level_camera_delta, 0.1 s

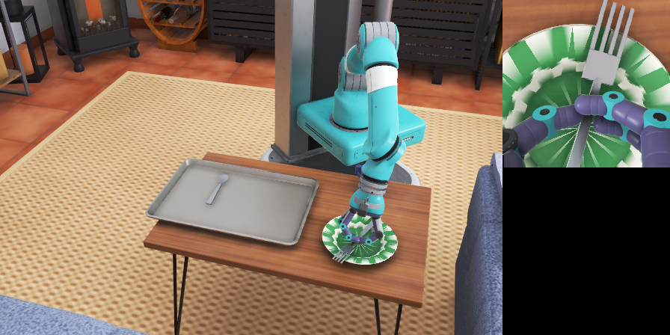R 217 822 881, -23 92 -31, -93 -11 36, 1, tips 0 -10 109, 10 -1 108, -10 11 109. Camera 1268, -1 57 82, 100 2 0

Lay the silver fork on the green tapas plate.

R500501500500500500506t500496500i500504500m500503500
